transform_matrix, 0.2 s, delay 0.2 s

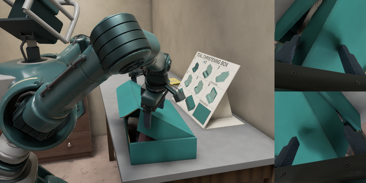R 384 -77 165, 6 42 -91, -67 -66 -35, 90. L 427 250 152, -4 -42 -91, 47 -81 35, 79. Base. Camera 148 -862 497, 22 93 -29, 97 -24 -4
right matrix: 0.742 -0.668 0.058 0.384 -0.625 -0.658 0.420 -0.077 -0.242 -0.348 -0.905 0.165; gripper: 0.090
left matrix: 0.879 0.474 -0.043 0.427 0.414 -0.806 -0.423 0.250 -0.235 0.354 -0.905 0.152; gripper: 0.079
base: 0.000 0.000 0.000

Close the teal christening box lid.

right matrix: 0.651 -0.755 0.072 0.376 -0.721 -0.587 0.368 -0.088 -0.236 -0.291 -0.927 0.204
left matrix: 0.879 0.475 -0.043 0.427 0.415 -0.806 -0.422 0.250 -0.235 0.353 -0.906 0.151; gripper: 0.078
